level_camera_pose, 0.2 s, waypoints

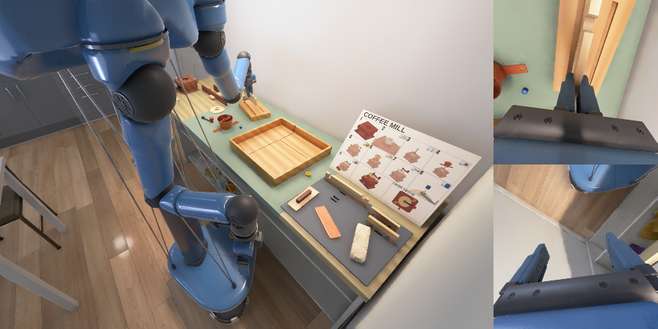R -27 652 318, 0 100 0, 15 0 99, 94. L -6 611 1359, 12 99 1, 92 -12 38, 10. Base. Camera 753, -3 67 75, 100 4 0
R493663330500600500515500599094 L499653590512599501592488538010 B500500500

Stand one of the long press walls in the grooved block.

R493663329 L497653594512599501592488538000
